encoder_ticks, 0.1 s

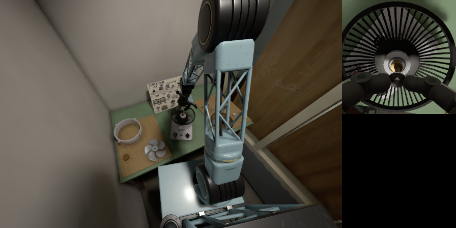R joints -3 26 -4 123 2 31 63, 598 -11 976, 1 -1 -100, 40 -92 2, 16, tips 0 -23 158, 30 110 168, 0 16 161, -30 111 168. Torso joints 555. Base. Camera 15 191 1700, 61 -10 -78, -16 -99 0
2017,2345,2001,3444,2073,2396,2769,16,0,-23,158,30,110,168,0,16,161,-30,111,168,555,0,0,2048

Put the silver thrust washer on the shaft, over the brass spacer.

2016,2345,2001,3444,2073,2395,2770,2,0,-22,157,30,110,168,0,13,159,-30,111,168,555,0,0,2048
